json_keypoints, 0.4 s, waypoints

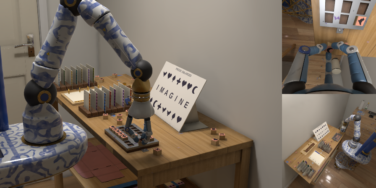R 357 -195 71, 0 0 -100, 91 -42 0, 19, tips 0 -15 145, 15 7 146, -18 9 146. Base. Camera -287 -1390 679, 45 84 -31, 88 -47 0
{"arm": {"points": [356.9, -195.6, 190.8, 339.0, -187.0, 70.9, 374.1, -203.4, 70.7], "thumb": [0.0, -15.4, 144.7], "index": [15.4, 7.3, 145.7], "middle": [-17.6, 8.6, 145.9]}, "base": [0.0, 0.0, 0.000]}

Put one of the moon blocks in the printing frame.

{"arm": {"points": [353.7, -154.7, 190.9, 342.4, -159.3, 70.9, 364.6, -149.4, 70.9], "thumb": [0.0, -12.5, 143.6], "index": [3.4, 5.2, 140.6], "middle": [-6.3, 5.1, 141.0]}, "base": [0.0, -0.4, 0.000]}
